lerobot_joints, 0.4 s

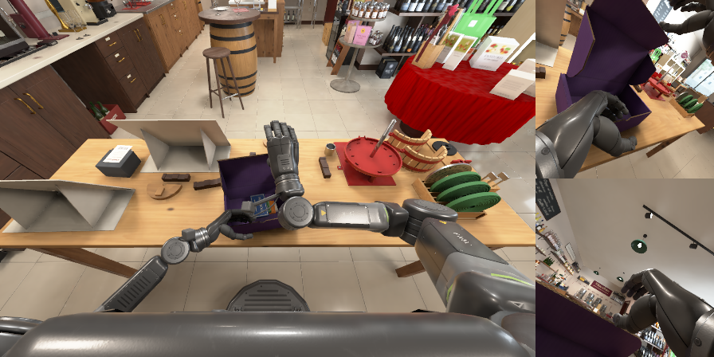R joints 51 29 -84 124 -54 -78 87, 463 -5 1138, 93 18 -31, 30 5 95, 42, tips 15 20 124, 21 77 125, 4 77 125, -12 77 122, -28 80 109. L joints -15 37 -24 118 82 -24 15, 304 57 909, -7 -93 -36, -100 8 -2, 45, tips 15 -17 124, 21 -77 125, 4 -77 125, -13 -77 122, -28 -79 109. Torso joints 378. Base. Head 0 52. Camera 64 0 1464, 62 0 -78, 0 -100 0
{"right_j1.pos": 51.1, "right_j2.pos": 28.6, "right_j3.pos": -84.3, "right_j4.pos": 123.6, "right_j5.pos": -54.3, "right_j6.pos": -78.5, "right_j7.pos": 86.9, "right_grip.pos": 44, "right_thumb_x.pos": 15.0, "right_thumb_y.pos": 19.7, "right_thumb_z.pos": 124.4, "right_index_x.pos": 20.8, "right_index_y.pos": 76.6, "right_index_z.pos": 125.1, "right_middle_x.pos": 3.7, "right_middle_y.pos": 76.5, "right_middle_z.pos": 125.2, "right_ring_x.pos": -12.2, "right_ring_y.pos": 76.8, "right_ring_z.pos": 121.8, "right_little_x.pos": -27.8, "right_little_y.pos": 79.7, "right_little_z.pos": 108.7, "left_j1.pos": -14.5, "left_j2.pos": 37.0, "left_j3.pos": -23.6, "left_j4.pos": 117.6, "left_j5.pos": 82.5, "left_j6.pos": -24.4, "left_j7.pos": 15.5, "left_grip.pos": 47, "left_thumb_x.pos": 15.1, "left_thumb_y.pos": -17.1, "left_thumb_z.pos": 124.0, "left_index_x.pos": 20.9, "left_index_y.pos": -76.9, "left_index_z.pos": 125.5, "left_middle_x.pos": 3.9, "left_middle_y.pos": -76.7, "left_middle_z.pos": 125.3, "left_ring_x.pos": -12.6, "left_ring_y.pos": -77.1, "left_ring_z.pos": 121.7, "left_little_x.pos": -27.9, "left_little_y.pos": -79.0, "left_little_z.pos": 109.3, "t1.pos": 377.7, "forward.pos": 0.0, "left.pos": 0.0, "turn_left.pos": 0.0, "pan.pos": 0.0, "tilt.pos": 51.6}

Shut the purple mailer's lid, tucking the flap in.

{"right_j1.pos": 46.9, "right_j2.pos": 29.2, "right_j3.pos": -87.0, "right_j4.pos": 122.4, "right_j5.pos": -60.3, "right_j6.pos": -79.1, "right_j7.pos": 89.6, "right_grip.pos": 48, "right_thumb_x.pos": 14.9, "right_thumb_y.pos": 15.3, "right_thumb_z.pos": 124.3, "right_index_x.pos": 20.6, "right_index_y.pos": 76.1, "right_index_z.pos": 125.0, "right_middle_x.pos": 3.8, "right_middle_y.pos": 76.6, "right_middle_z.pos": 125.1, "right_ring_x.pos": -12.3, "right_ring_y.pos": 77.2, "right_ring_z.pos": 121.7, "right_little_x.pos": -27.7, "right_little_y.pos": 79.5, "right_little_z.pos": 108.7, "left_j1.pos": -14.6, "left_j2.pos": 36.4, "left_j3.pos": -23.8, "left_j4.pos": 116.0, "left_j5.pos": 87.4, "left_j6.pos": -24.6, "left_j7.pos": 12.0, "left_grip.pos": 46, "left_thumb_x.pos": 14.9, "left_thumb_y.pos": -17.3, "left_thumb_z.pos": 124.0, "left_index_x.pos": 20.9, "left_index_y.pos": -76.7, "left_index_z.pos": 125.5, "left_middle_x.pos": 3.7, "left_middle_y.pos": -77.0, "left_middle_z.pos": 125.5, "left_ring_x.pos": -12.6, "left_ring_y.pos": -77.0, "left_ring_z.pos": 121.8, "left_little_x.pos": -29.7, "left_little_y.pos": -79.1, "left_little_z.pos": 109.5, "t1.pos": 378.2, "forward.pos": -0.1, "left.pos": 0.0, "turn_left.pos": 0.0, "pan.pos": 0.0, "tilt.pos": 51.5}
